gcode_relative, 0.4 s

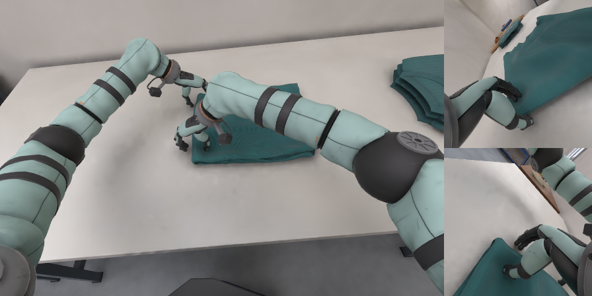R 469 225 818, 0 -2 -100, -19 98 -2, 42, tips 12 12 104, 18 67 105, 4 66 106. L 637 276 817, 4 -7 -100, -51 85 -8, 42, tips 13 -12 104, 18 -67 105, 3 -67 105. Base. Head 18 42. Camera 189 28 1269, 54 23 -81, 30 -95 -7

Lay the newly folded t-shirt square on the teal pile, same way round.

T1 G91 G1 X0.8 Y-2.2 Z-0.9 A0.0 B0.0 C0.0 S34.4
T1 M100 (thumb) 0.2 4.3 0.6
T1 M100 (index) 0.0 -3.2 -0.8
T1 M100 (middle) 0.0 -3.6 -0.5
T2 G91 G1 X1.4 Y-2.3 Z-0.7 A0.0 B0.0 C0.0 S34.2
T2 M100 (thumb) -0.2 -5.2 -0.5
T2 M100 (index) -0.2 4.7 -0.6
T2 M100 (middle) 0.0 2.9 -0.3
